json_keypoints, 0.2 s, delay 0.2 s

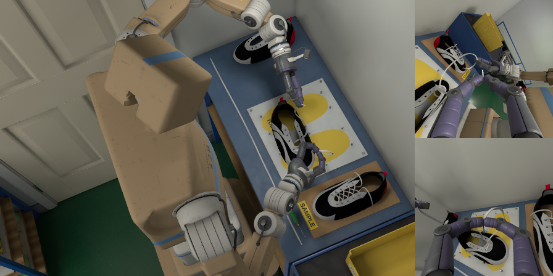R 422 -83 222, 80 51 -33, 26 -78 -57, 0, tips 0 -7 130, 0 6 131. L 416 53 306, -7 -93 -36, -52 -28 81, 0, tips 0 7 147, 0 -9 148. Base. Camera 51 -580 1660, 5 43 -90, 92 -37 -12
{"right": {"points": [326.7, -143.7, 261.8, 419.8, -75.1, 228.1, 425.0, -90.7, 216.7], "thumb": [0.0, -7.2, 130.0], "index": [0.0, 5.9, 130.7]}, "left": {"points": [425.1, 164.0, 349.5, 411.0, 49.9, 313.8, 421.5, 55.4, 297.6], "thumb": [0.0, 6.6, 147.4], "index": [0.0, -8.8, 148.2]}, "base": [0.0, 0.0, 0.000]}

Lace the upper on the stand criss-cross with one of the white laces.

{"right": {"points": [340.0, -161.2, 273.1, 424.8, -77.3, 256.5, 433.9, -91.1, 245.3], "thumb": [0.0, -2.1, 126.8], "index": [0.0, -3.0, 125.3]}, "left": {"points": [425.2, 163.5, 349.3, 411.1, 49.4, 313.7, 421.5, 54.9, 297.5], "thumb": [0.0, -7.4, 140.8], "index": [0.0, 10.0, 139.4]}, "base": [0.1, 0.0, 0.000]}
